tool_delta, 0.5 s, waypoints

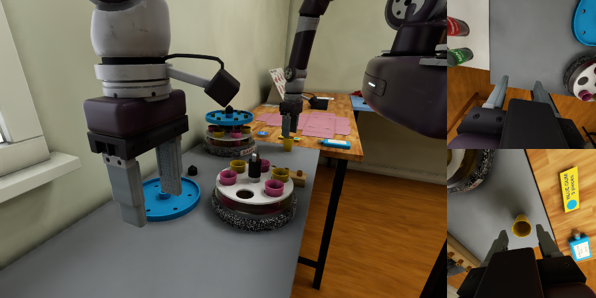R 263 287 881, 0 100 -1, 64 1 77, 61. L -84 158 233, 0 100 0, 43 0 90, 55. Base. Camera 370, 0 38 93, 100 1 0

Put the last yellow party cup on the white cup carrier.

R501501502499500500500 L500499500500500500500 B500500500
